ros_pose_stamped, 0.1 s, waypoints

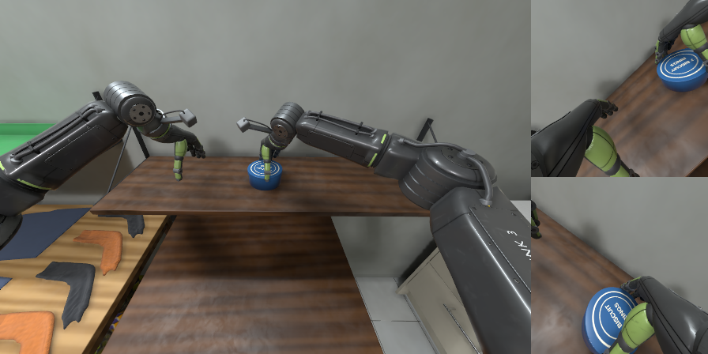R 623 6 1126, 0 15 -99, 99 12 2, 96, tips 15 -21 119, 21 107 124, 5 107 125, -13 102 122, -28 101 104. L 566 224 1167, -1 -1 -100, -98 17 1, 96, tips 15 17 120, 21 -111 122, 4 -111 122, -13 -112 119, -28 -109 99. Base. Head 0 35. Camera 113 2 1445, 82 0 -58, 0 -100 0
right_pose: {position: {x: 0.6235, y: 0.0058, z: 1.1256}, orientation: {x: -0.662, y: -0.745, z: -0.056, w: 0.050}}
right_gripper: {position: 0.0960}
right_thumb: {thumb_x: 0.0152, thumb_y: -0.0208, thumb_z: 0.1185}
right_index: {index_x: 0.0211, index_y: 0.1070, index_z: 0.1237}
right_middle: {middle_x: 0.0047, middle_y: 0.1065, middle_z: 0.1254}
right_ring: {ring_x: -0.0125, ring_y: 0.1019, ring_z: 0.1218}
right_little: {little_x: -0.0276, little_y: 0.1007, little_z: 0.1042}
left_pose: {position: {x: 0.5656, y: 0.2235, z: 1.1669}, orientation: {x: 0.643, y: -0.766, z: -0.002, w: 0.006}}
left_gripper: {position: 0.0960}
left_thumb: {thumb_x: 0.0148, thumb_y: 0.0170, thumb_z: 0.1203}
left_index: {index_x: 0.0214, index_y: -0.1112, index_z: 0.1215}
left_middle: {middle_x: 0.0037, middle_y: -0.1115, middle_z: 0.1225}
left_ring: {ring_x: -0.0127, ring_y: -0.1116, ring_z: 0.1189}
left_little: {little_x: -0.0284, little_y: -0.1087, little_z: 0.0992}
base: {forward: 0.0000, left: 0.0000, turn_left: 0.000}
head: {pan: 0.001, tilt: 0.611}

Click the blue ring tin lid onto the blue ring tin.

right_pose: {position: {x: 0.6241, y: 0.0058, z: 1.1224}, orientation: {x: -0.668, y: -0.741, z: -0.055, w: 0.049}}
right_thumb: {thumb_x: 0.0137, thumb_y: -0.0140, thumb_z: 0.1205}
right_index: {index_x: 0.0202, index_y: 0.0990, index_z: 0.1263}
right_middle: {middle_x: 0.0044, middle_y: 0.1039, middle_z: 0.1253}
right_ring: {ring_x: -0.0119, ring_y: 0.0992, ring_z: 0.1222}
right_little: {little_x: -0.0275, little_y: 0.1007, little_z: 0.1042}
left_pose: {position: {x: 0.5655, y: 0.2232, z: 1.1670}, orientation: {x: 0.641, y: -0.767, z: -0.002, w: 0.006}}
left_thumb: {thumb_x: 0.0147, thumb_y: 0.0171, thumb_z: 0.1202}
left_index: {index_x: 0.0214, index_y: -0.1111, index_z: 0.1215}
left_middle: {middle_x: 0.0038, middle_y: -0.1119, middle_z: 0.1221}
left_ring: {ring_x: -0.0126, ring_y: -0.1114, ring_z: 0.1190}
base: {forward: -0.0004, left: -0.0003, turn_left: 0.001}
head: {pan: 0.001, tilt: 0.613}
